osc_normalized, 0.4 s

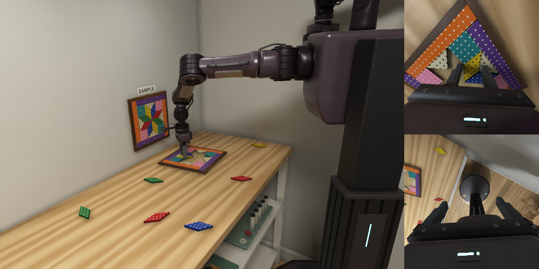R 306 28 471, 0 0 -100, 0 -100 0, 110. L 323 618 28, 0 0 -100, 93 37 0, 44. Base. Camera -807 433 528, 94 8 -33, 7 -100 -4

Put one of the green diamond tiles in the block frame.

[0.000, 0.000, 0.000, 0.000, 0.000, 0.000, -1.00, -0.024, 0.012, 0.015, -0.002, 0.001, -0.008, 0.30, 0.000, 0.000, 0.000]
